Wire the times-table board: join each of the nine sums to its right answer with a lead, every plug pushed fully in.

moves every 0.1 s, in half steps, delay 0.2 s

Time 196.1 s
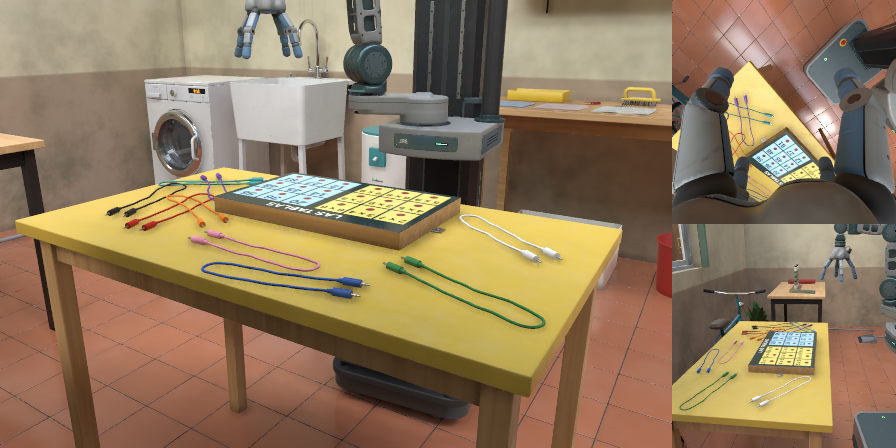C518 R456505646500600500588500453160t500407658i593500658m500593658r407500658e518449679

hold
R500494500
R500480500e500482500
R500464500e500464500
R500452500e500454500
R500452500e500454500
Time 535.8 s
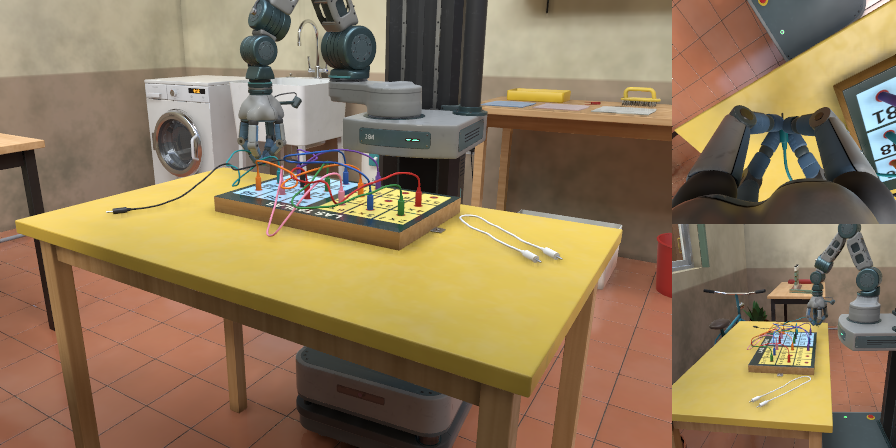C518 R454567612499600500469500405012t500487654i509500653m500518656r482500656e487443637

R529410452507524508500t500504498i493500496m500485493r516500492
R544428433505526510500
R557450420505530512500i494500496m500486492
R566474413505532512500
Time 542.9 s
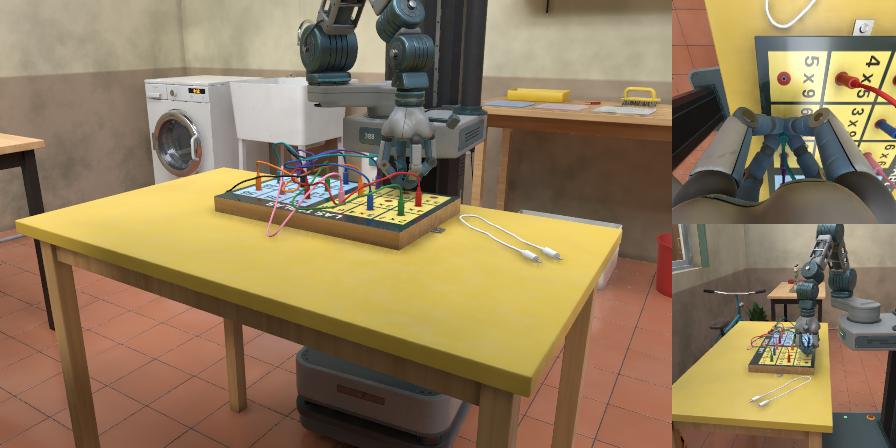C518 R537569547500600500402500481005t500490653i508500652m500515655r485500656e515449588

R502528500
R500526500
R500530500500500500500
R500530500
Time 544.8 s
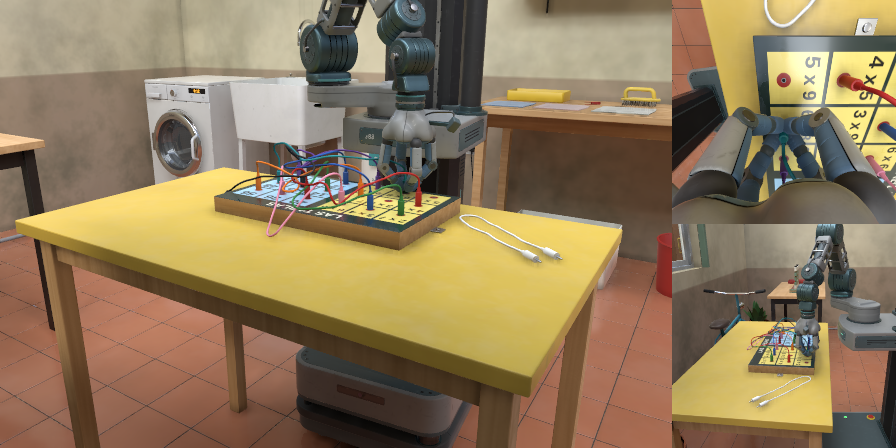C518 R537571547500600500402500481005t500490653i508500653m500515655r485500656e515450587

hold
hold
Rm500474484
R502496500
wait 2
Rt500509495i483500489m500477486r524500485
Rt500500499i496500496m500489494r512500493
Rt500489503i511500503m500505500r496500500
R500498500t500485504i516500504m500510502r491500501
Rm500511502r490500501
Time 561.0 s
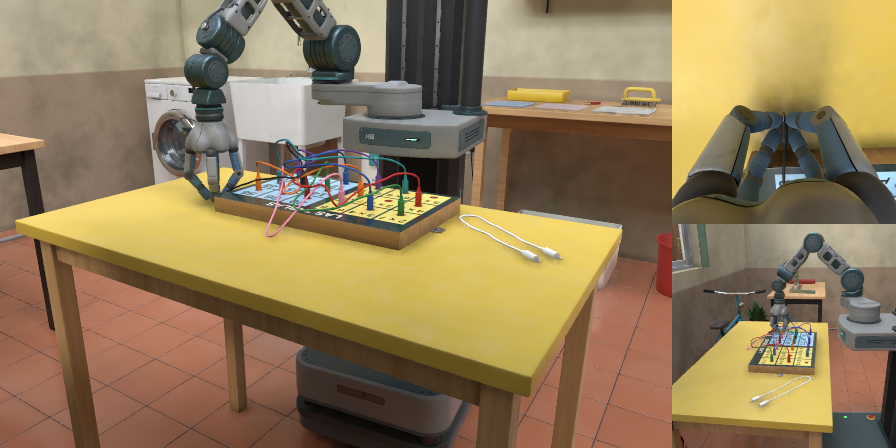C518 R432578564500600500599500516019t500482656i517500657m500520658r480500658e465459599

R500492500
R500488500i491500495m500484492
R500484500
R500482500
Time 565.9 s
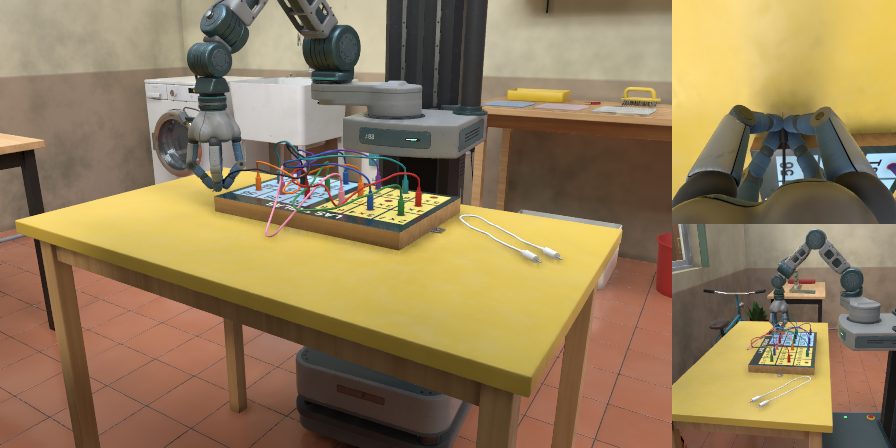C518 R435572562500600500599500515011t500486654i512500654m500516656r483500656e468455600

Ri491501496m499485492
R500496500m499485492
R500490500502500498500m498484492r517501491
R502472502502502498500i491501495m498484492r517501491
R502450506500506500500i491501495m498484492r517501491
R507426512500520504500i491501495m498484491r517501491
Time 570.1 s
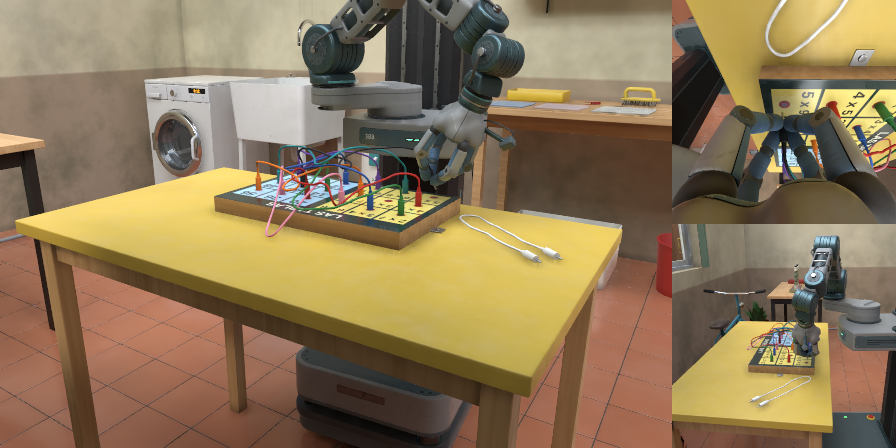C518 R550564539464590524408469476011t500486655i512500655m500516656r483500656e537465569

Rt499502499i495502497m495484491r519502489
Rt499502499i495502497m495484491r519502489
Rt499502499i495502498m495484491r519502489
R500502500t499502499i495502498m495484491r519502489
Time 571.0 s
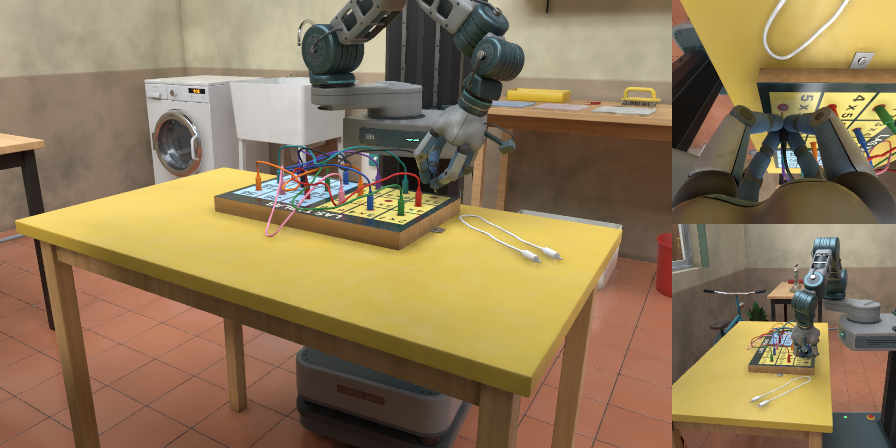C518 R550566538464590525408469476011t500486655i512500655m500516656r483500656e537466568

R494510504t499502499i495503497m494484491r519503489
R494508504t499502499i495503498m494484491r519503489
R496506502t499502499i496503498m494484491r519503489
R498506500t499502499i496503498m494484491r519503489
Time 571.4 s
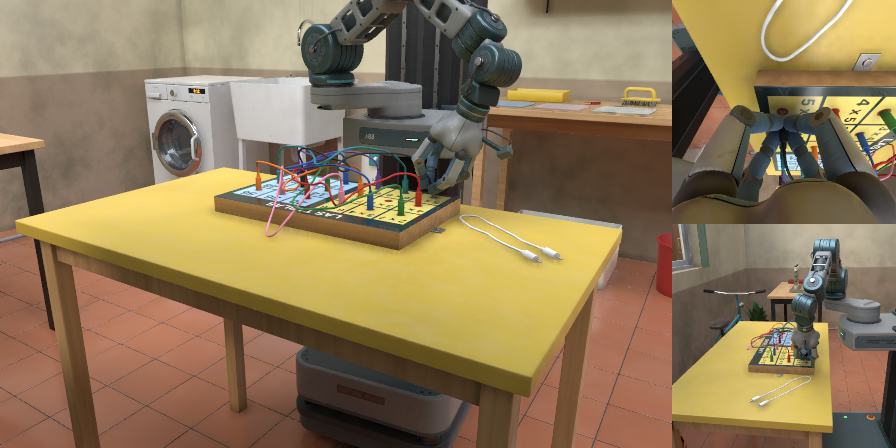C518 R549568539464590524408469476011t500486655i512500655m500516656r483500656e537467568

R500508500498500500500t499502500i496503498m494484491r519503489
R502504498493500492500t499502500i496503498m494484491r519503489
R504502498489500483500t499502500i496503499m494484491r519503489
R506500496482500473500t499502499i496503498m494484491r519503489
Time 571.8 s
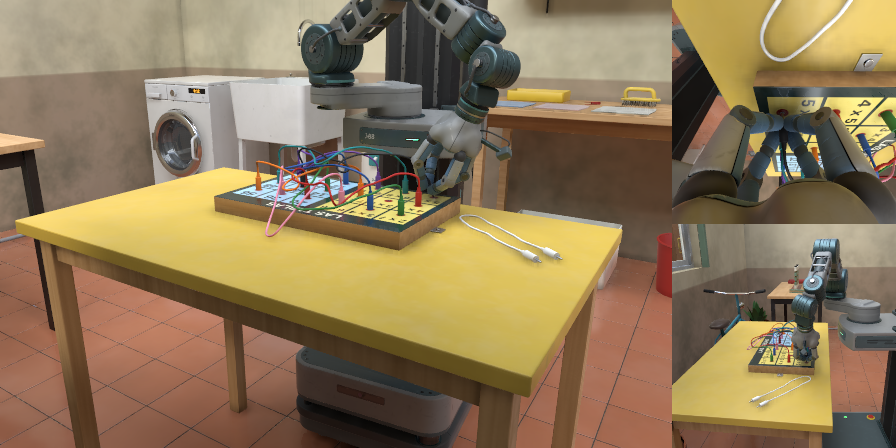C518 R549569539465591523408470477011t500486654i512500655m500516656r483500656e536467570

R508498495478500467500t499502499i496503498m494483491r519503489e453458541
R504498500478500465500t499502499i495503498m494484491r519503489e451454539
R502498502480500467500t499501499i495503498m496488493r515502491
R502498502484500473500t500504498i489500494m500492496r507500497e466472526
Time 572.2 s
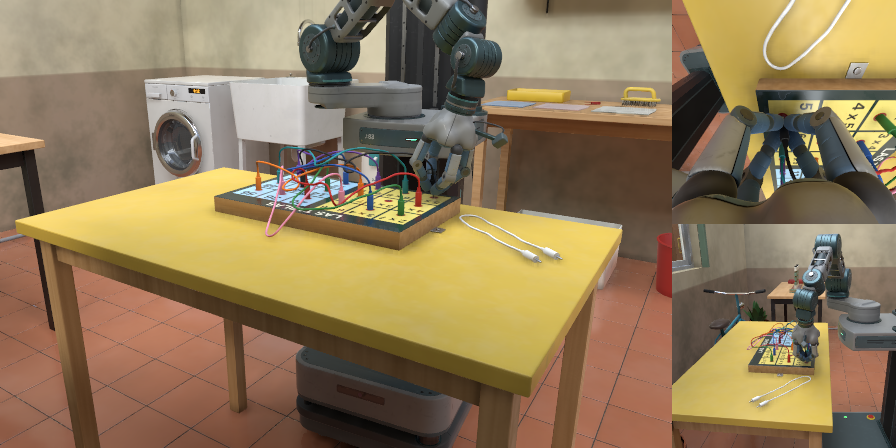C518 R550569538483598511403485480008t500486655i514500656m500513655r487500654e527459578

R502500502489500483500t500503498i489500494m500493497r506500498
R502502498495500490500
Rt500504498i488500494m500491496r508500497e496494494
Rt500505498i486500493m500489495r510500495
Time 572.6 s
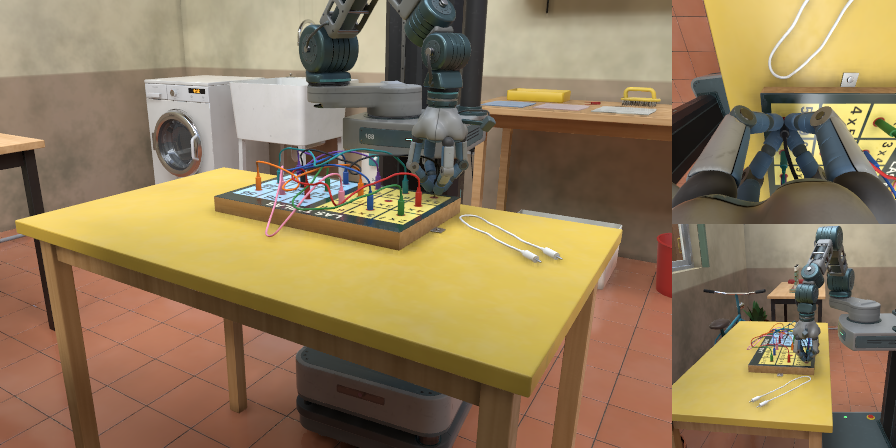C518 R551569538499600500402499480008t500486655i514500656m500513654r488500654e521455582

Rt500507497i485500492m500488494r512500494
R502502500
Rm500487494
Ri485500491
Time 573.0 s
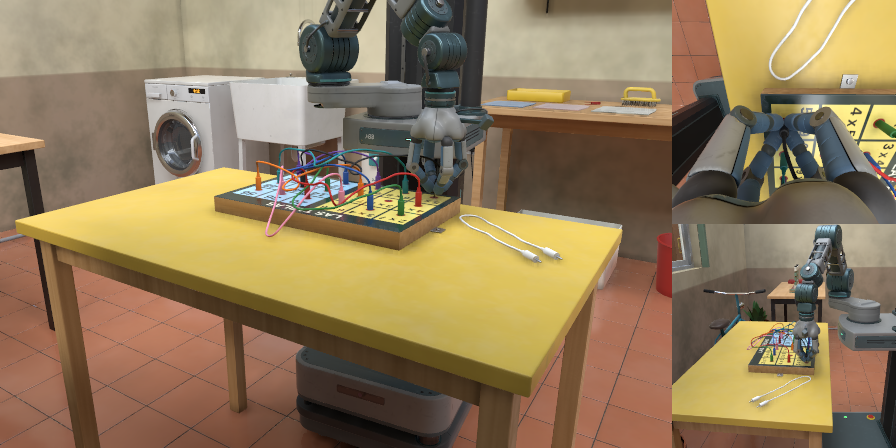C518 R551569538500600501402500480008t500486655i514500656m500513654r488500654e521454581

R500502502
R498502504m500487493
R496502504
R496502504
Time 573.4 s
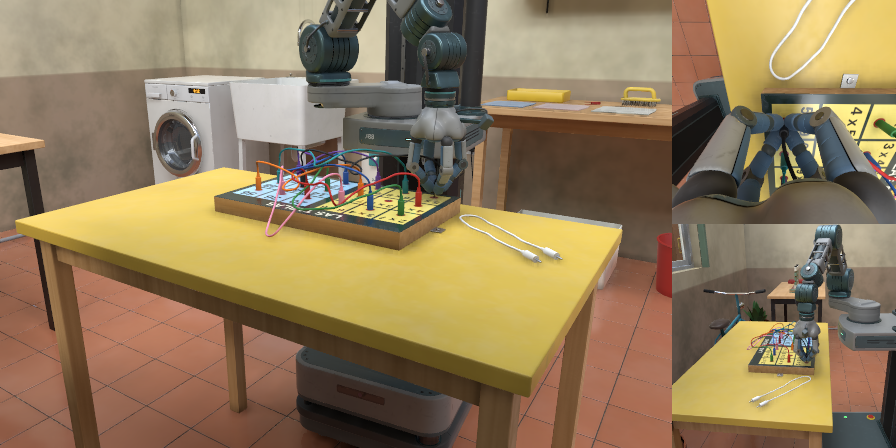C518 R551569538500600500402500481007t500486655i514500656m500512655r488500654e521454582

hold
R498506502
R498508502
R498508502
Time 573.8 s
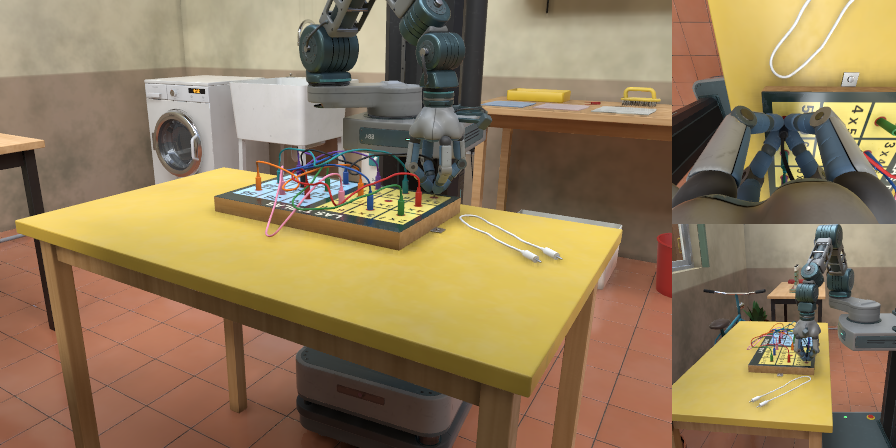C518 R551569539501600500402501480007t500486655i514500656m500512655r488500655e521454582

R498510502
R498510502
R500508502
hold
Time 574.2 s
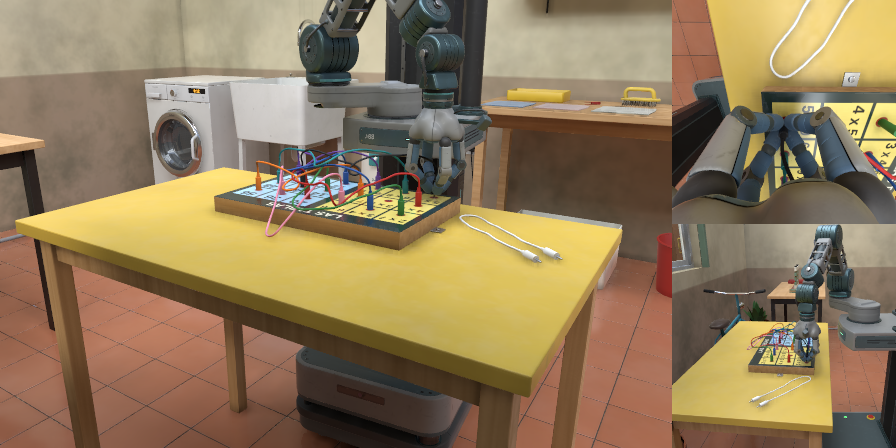C518 R550570539501600500402501480007t500486655i514500656m500512655r488500655e521454582

hold
R500504500500500502500t500505497i487500493m500489494r511500494
R500500500t500500499i496500497m500498498r502500498
Rt500493502i506500501m500507502r493500502
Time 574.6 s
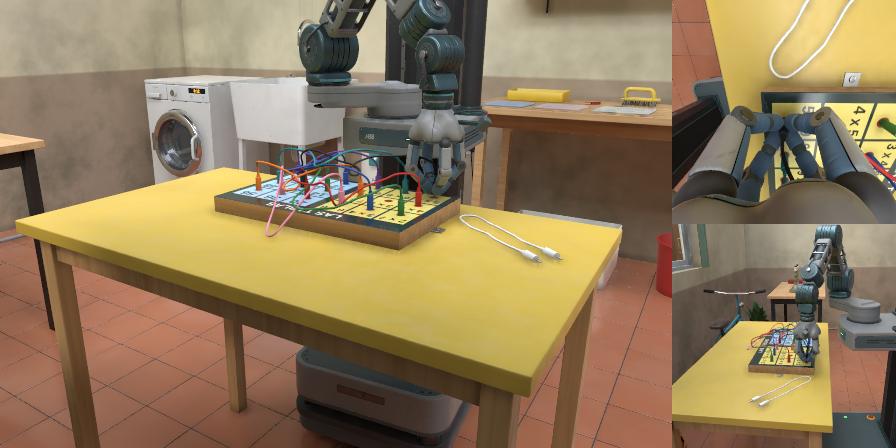C518 R550570539501600500402501480007t500486655i514500656m500512655r488500655e521454582

Rt500491503i509500502m500510503r490500503
Rt500492503i509500502m500511503r489500503
Rt500496501i506500501m500507502r493500502
R498498500m500503500r497500500
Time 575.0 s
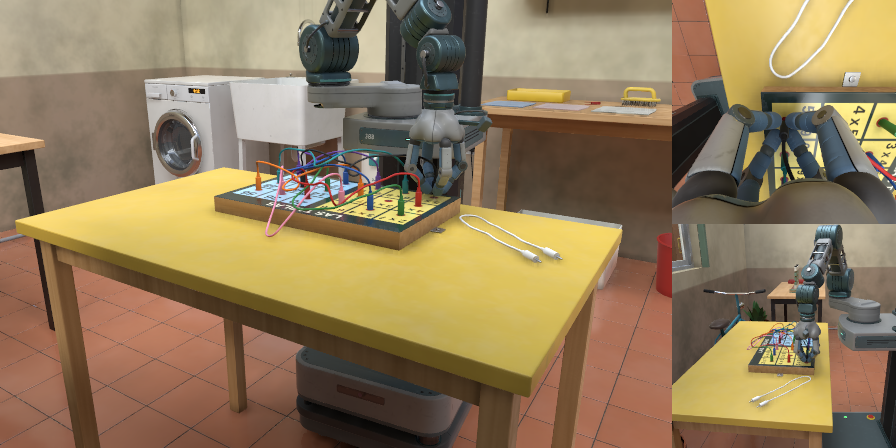C518 R550570539500600500402500480017t500481656i518500657m500517656r483500656e521454582

R498494500t500506500i494500500m500495500r505500500
R498492498t500505500i495500500
R498492498t500505500i494500500
Rt500505500i494500500m500495500r505500500
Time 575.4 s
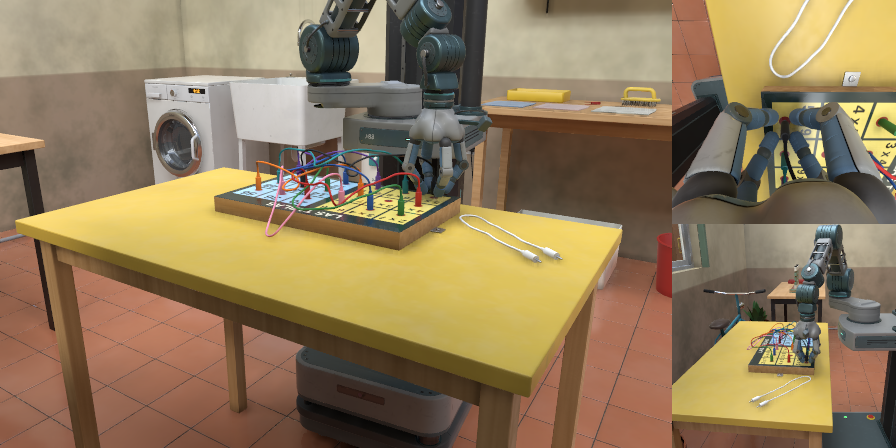C518 R550569539500600500402500480026t500478658i523500658m500523658r477500657e521454582

Rm500495500r505500500
Rt500504498i495500497m500494497r506500497
Rt500502500i498500500m500497500r503500500
Rt500504498i494500497m500495497r505500497
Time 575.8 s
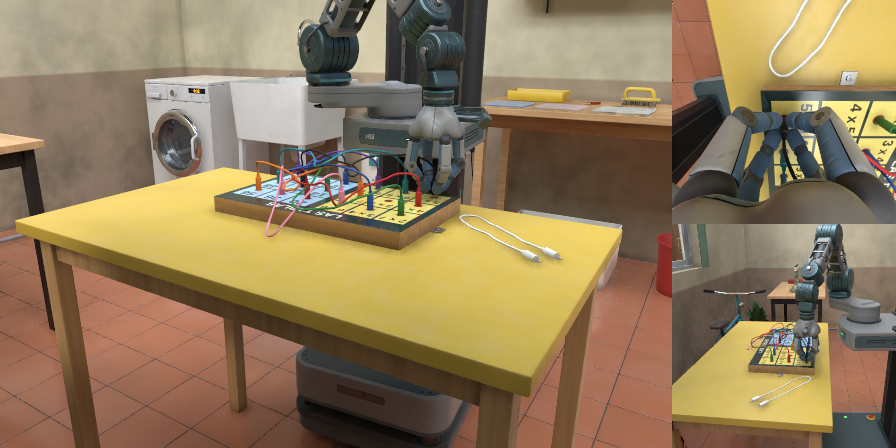C518 R550568539500600500402500480013t500485658i515500658m500516658r484500658e521453582

Rt500507497i490500495m500491496r509500496
Rt500509495i486500493m500487493r512500493
Rt500508496i488500494m500489494r511500494
Ri488500494m500488494r511500494
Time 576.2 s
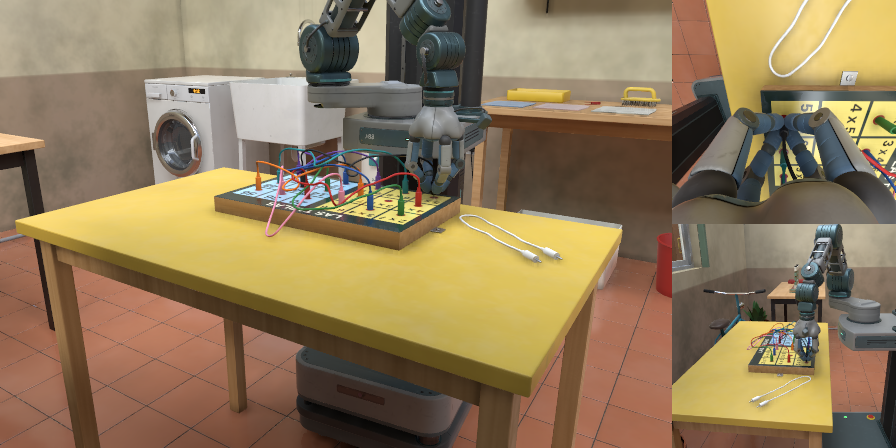C518 R550568539500600500402500480008t500487657i513500657m500514657r486500657e521453582

Rt500508496i487500493m500487493r512500494
Rt500509496i486500493
Rr513500493
Ri485500492m500486493
Ri486500492m500487493
R500500502t500508496i487500493m500488494r512500494
R500502502t500507496i488500494m500489494r511500495
R500504500i489500494r510500495
R500510500t500506497i489500495m500490495
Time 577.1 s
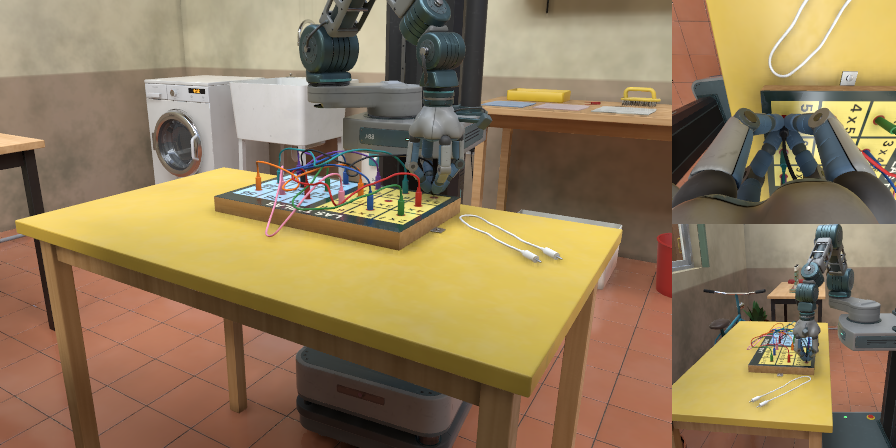C518 R550568539500600500402500480007t500487657i513500657m500513657r487500657e521453582

R500514500t500507497i489500494
R500520502t500508496i487500493m500488494r512500494
R500524502
R498524500
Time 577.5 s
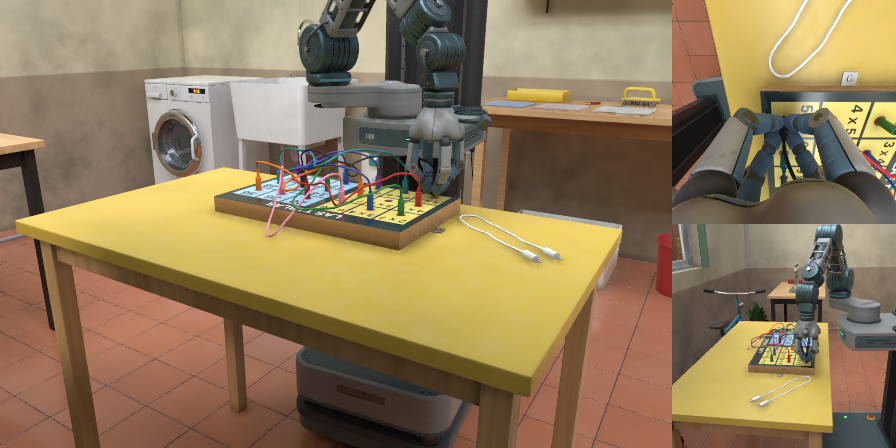C518 R550569539500600500402500481007t500487657i513500657m500513657r487500657e521454582

R498518498
Rt500509496i486500493m500487493r513500493
R500518498t500509495i485500492m500486492r514500492
R502518500
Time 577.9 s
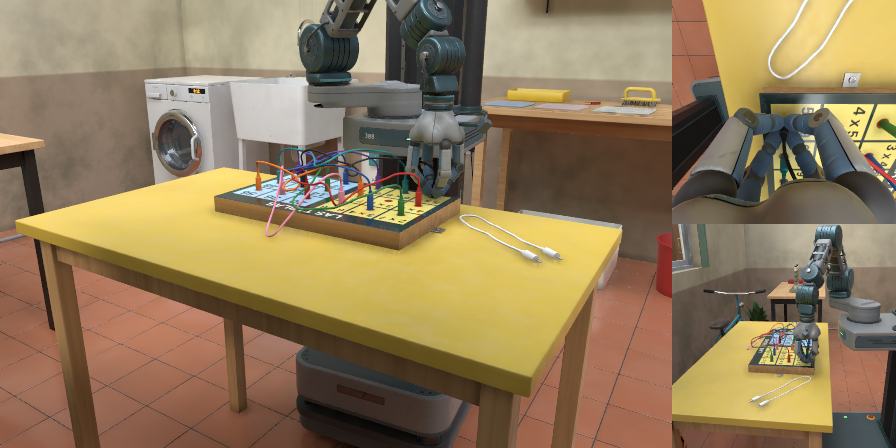C518 R550570539500600500402500480007t500487657i512500657m500513656r487500656e522454581

R502518502m500485492
R502516504t500512494i481500489m500482490r518500490
R500516506t500514492i478500486m500478487r521500487
R498516506t500515492i476500485m500477486r523500486
R496516504
R494516504m500476486
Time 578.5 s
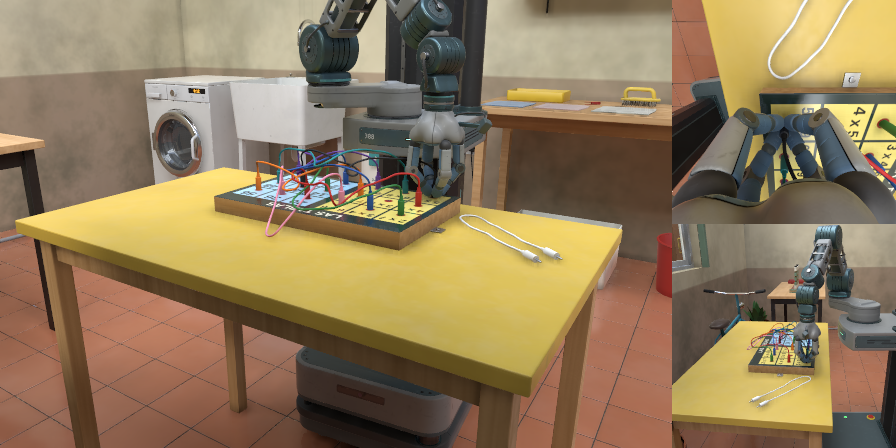C518 R550571539500600499402500481006t500488656i512500656m500513656r487500656e522454581

R494516502
R496516500
R498516498
R500516498
R500518500i477500486m500478487r522500487
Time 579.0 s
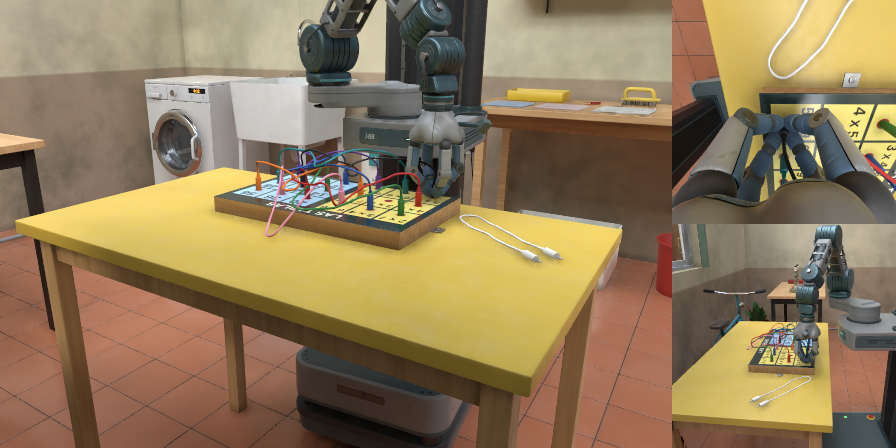C518 R550571539500600499402500480006t500488656i512500656m500513656r487500656e521454581

R500522500
R498526502
R498528502
R498526502
R498516502
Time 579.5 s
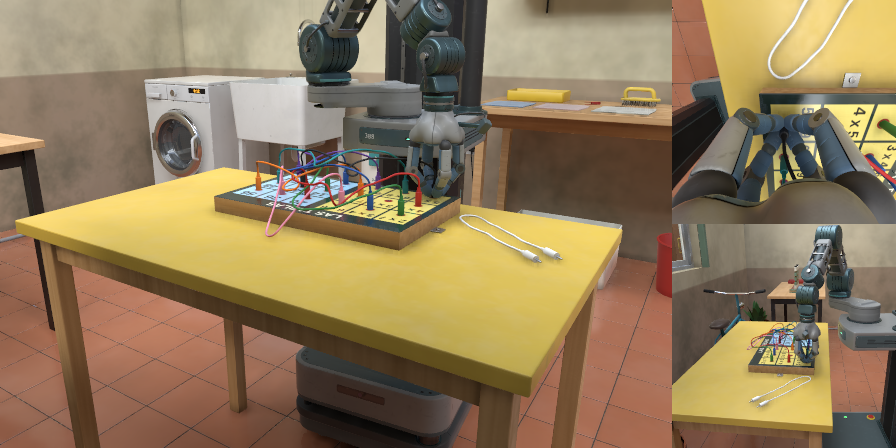C518 R550571539500600499402500481006t500488656i512500656m500513656r487500656e522454581

R498506502
R498502502
R498498502
R498498502t500514493i478500487m500479488r520500488
Rt500513493i479500488m500480488r519500489
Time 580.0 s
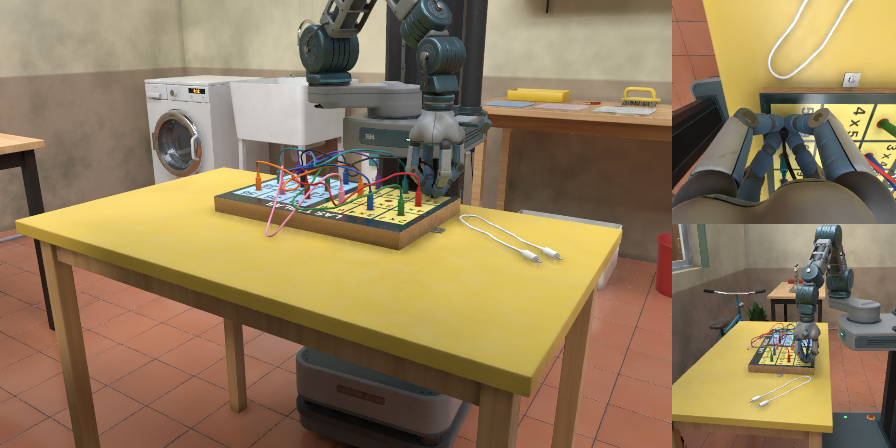C518 R550570539500600500402500480006t500488656i512500657m500513656r487500656e521454581

Rt500512493i481500488m500481489r518500489
Rt500511494i482500490m500483490r516500491
Rt500509495i484500491m500486492r514500492
R498498502i485500492r514500493
R498496502m500486493r513500493
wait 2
R500498500t500508496i486500493m500487493r512500494
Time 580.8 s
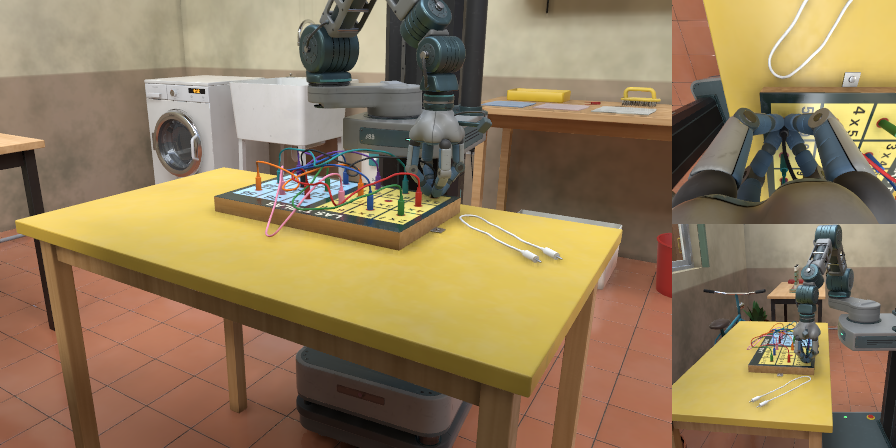C518 R550570539500600500402500480007t500487657i513500657m500513657r487500657e521454581

R500500500t500503497i492500495m500493495r507500495
Rt500494500i504500499m500504499r496500499
Rt500488500i512500500m500511500r489500500
Rt500488501i513500501m500512501r488500501
R500498500t500492501
R500496500i504500501
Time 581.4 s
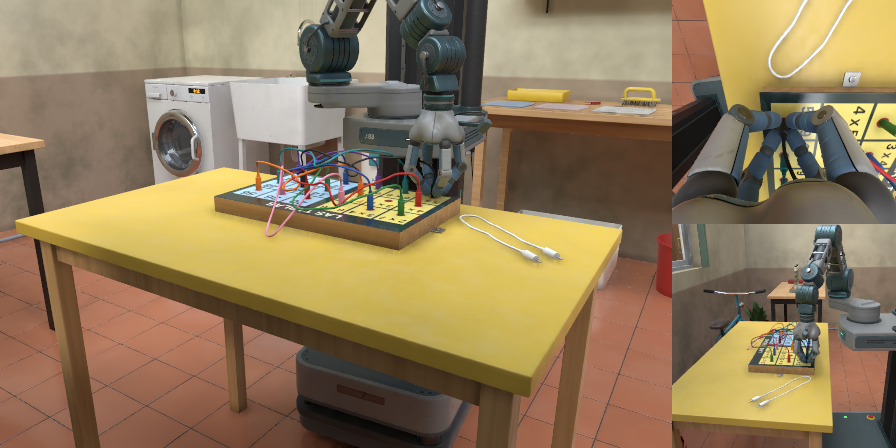C518 R550570539500600500402500480021t500479656i519500657m500519656r481500656e521454581

R500492500i501500500m500501500r499500500
R500484500
R500476500
R500474500
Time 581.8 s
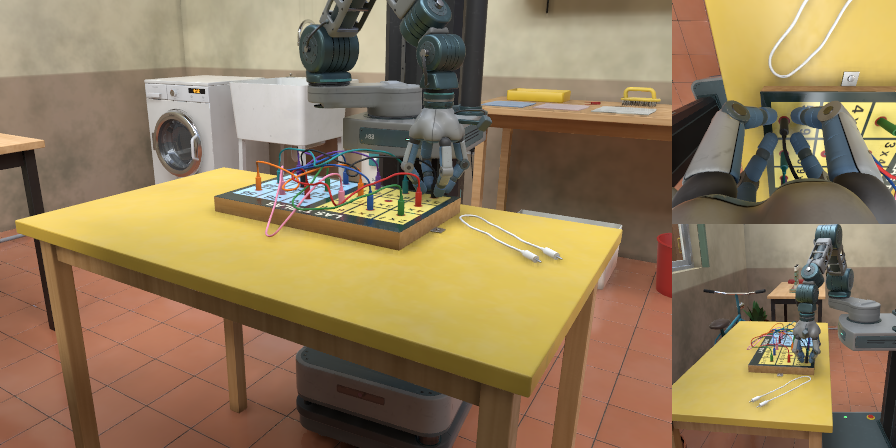C518 R550569539500600500402500480032t500474657i526500658m500526657r474500657e521454582

R500474500
R500454500
R502430496500502500500
R509416481500512500500
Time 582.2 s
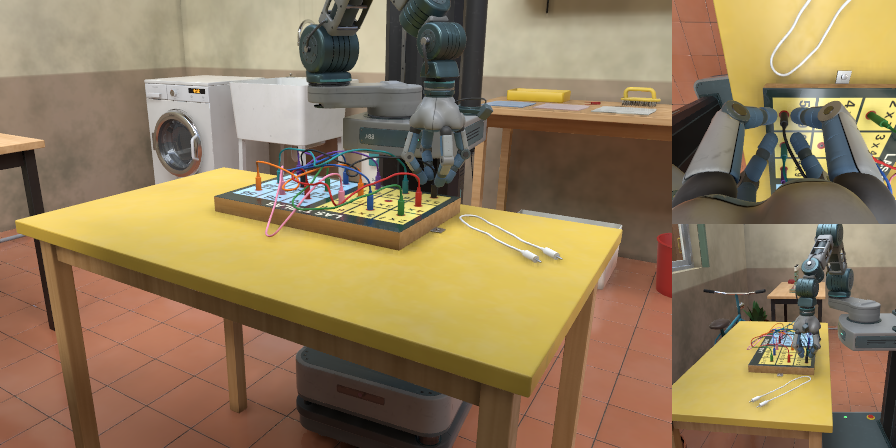C518 R550561539500600500402500480032t500474657i525500657m500526657r474500657e519450585

R521420458502524500500
R537444427502540500500
R549472400500556502500e535536429
R556494386500564502500
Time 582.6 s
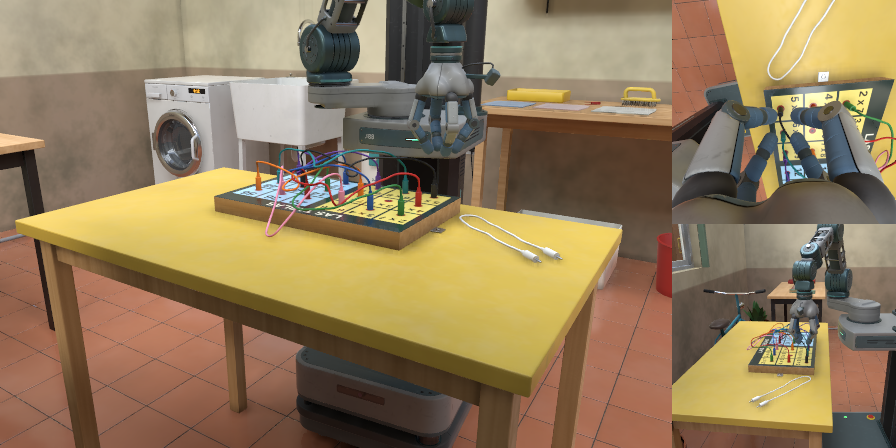C518 R553546533500600500400500493032t500474657i525500657m500526657r474500657e517447586

R560510382500566500500
R560532382500568500500
R558556384498568500500
R556574386498566500500
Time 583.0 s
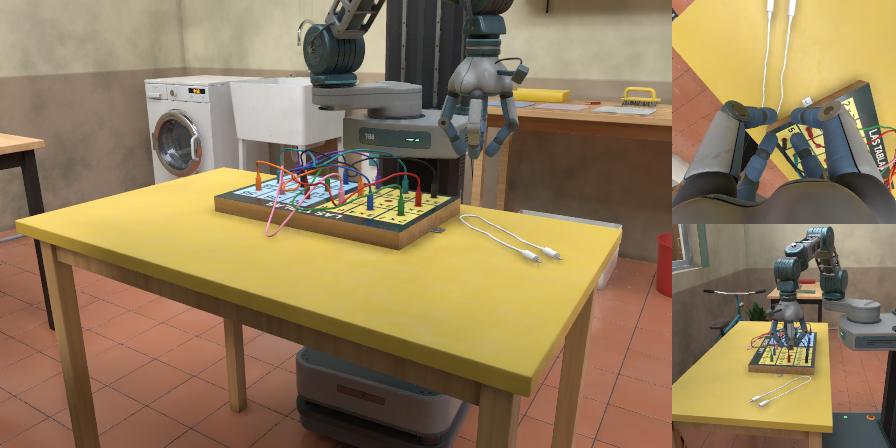C518 R565545509500600501408499538032t500474657i525500657m500526657r474500657e525456568

R551578394498562500500
R535562421496542500500e561510422
R519540461496522498500e555446450
R513526487496512498500e548444471
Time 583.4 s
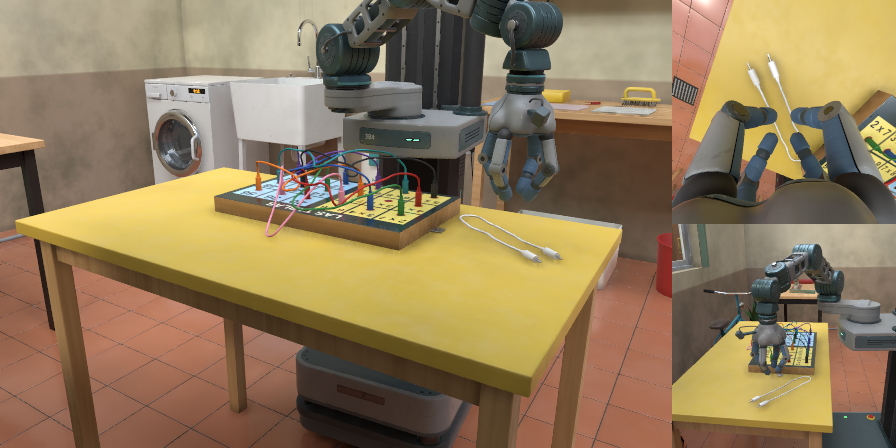C518 R576560486499600502434498575032t500474657i525500657m500526657r474500657e538472546

R509524491498508500500e539472481
R507524487498508500500e535490482
R507522487498508500500e531496484
R504518494e521500489
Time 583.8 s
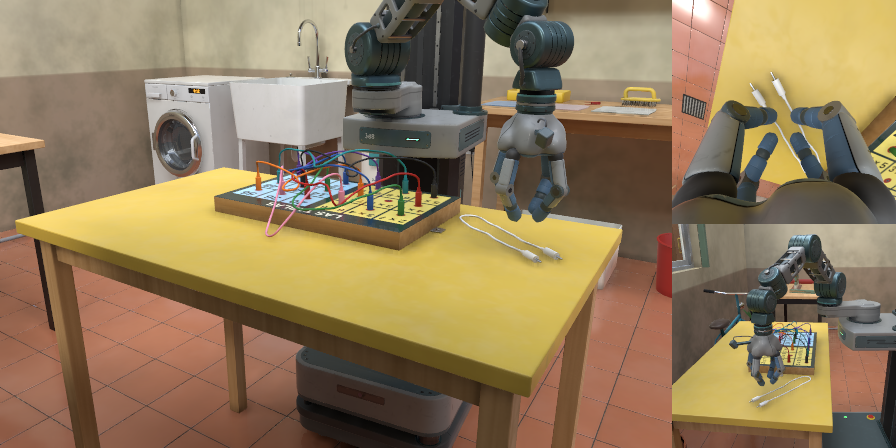C518 R579566482500600501441499581032t500474657i525500657m500526657r474500657e549464537

R500512496500502500500
R498508500
R500504500
hold
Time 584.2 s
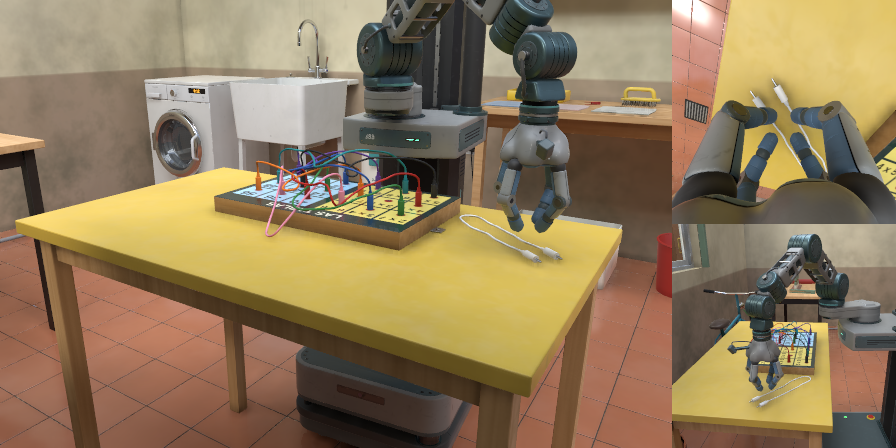C518 R580569481500600500444500583032t500474657i525500657m500526657r474500657e553464534

hold
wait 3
R497502492
R497506482
R494512466
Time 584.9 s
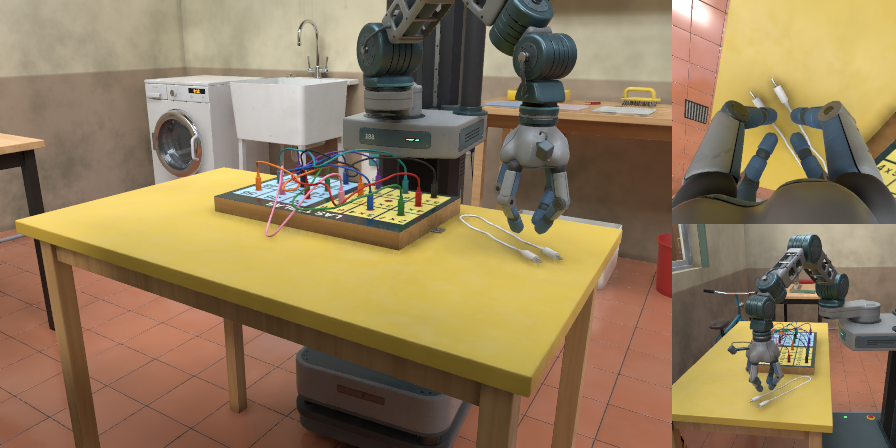C518 R580569480500600500444500583032t500474657i525500657m500526657r474500657e553464534

R493518456
R493524462
R496528476498500500500
R497524488
